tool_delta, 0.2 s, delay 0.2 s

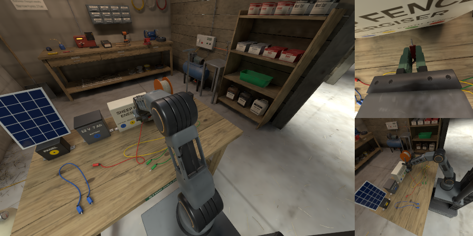R -222 506 562, -24 90 35, 83 0 55, 13. Base. Camera 601, 0 66 75, 100 0 0

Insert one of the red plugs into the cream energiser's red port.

R493551531500500500488 B500500500
